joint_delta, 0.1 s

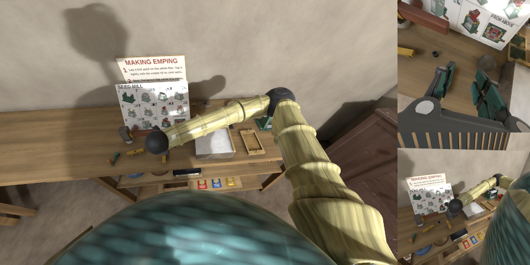R joints 88 5 81 125 50 93 102, 498 233 101, 53 16 -83, 33 -94 4, 46. Torso joints 631. Camera 126 12 675, 63 10 -77, 15 -99 0

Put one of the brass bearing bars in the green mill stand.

R484474501488492509536500
